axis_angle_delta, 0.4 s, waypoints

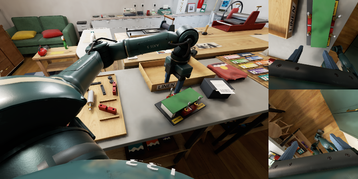R 319 -361 1094, -1 0 -100, -85 -53 1, 110. L 499 187 1001, 0 0 -100, -47 -88 -1, 69. Base. Head 41 42. Camera 92 56 1330, 56 49 -67, 66 -75 0

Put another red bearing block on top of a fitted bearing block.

right position: 0.0 0.0 -0.1
left position: -10.1 9.7 -3.0; rotation: 0.03 0.04 -1.00 18.2; gripper: 3.2
base: 0.0 0.0 0.0
